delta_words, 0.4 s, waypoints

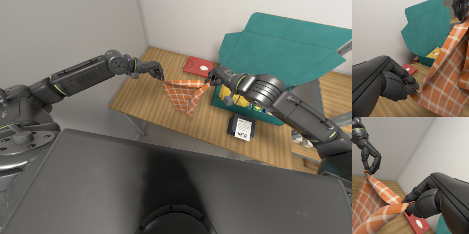R 129 373 318, -35 89 30, -33 -42 85, 0, tips 10 38 104, 19 41 105, 5 42 106, -10 38 102, -23 40 92. L -67 437 393, 43 90 -11, -66 23 -71, 0, tips 10 -41 103, 19 -41 105, 1 -44 108, -11 -38 102, -23 -40 92. Base. Camera 1490, 0 91 41, 100 0 0

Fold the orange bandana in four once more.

R down 13 near 6 cw 7 tipleft 1t505522489i496486493m499491495r500500500l500500500 L left 12 up 21 near 2 tipaway 10 ccw 12 tipleft 2t505481490i497513494m503511494r500500500l500500500 B500500500
